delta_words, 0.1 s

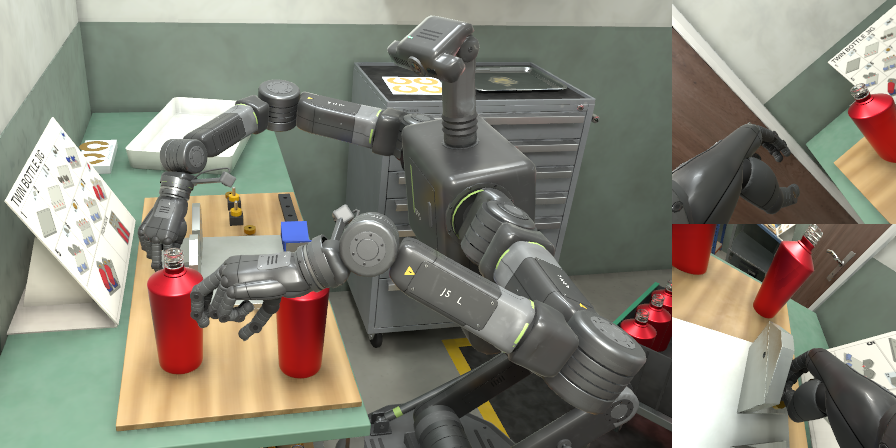R -291 705 1138, -1 100 -1, -25 -1 -97, 0, tips 15 56 114, 24 59 124, 7 63 125, -10 41 60, -21 40 55. L -118 524 716, -42 91 0, 91 42 2, 40, tips 15 -19 124, 24 -75 126, 7 -74 125, -10 -40 66, -21 -39 59. Base. Camera 762, 2 46 89, 100 -5 0

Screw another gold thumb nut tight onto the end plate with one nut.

R left 1 down 3 away 5 tipaway 1 ccw 7 open 37t501461511i501513501m499507500r500500503l501500505 L away 1 tipaway 0t500500500i500500499m500500500r500500499l501500500 B500500500
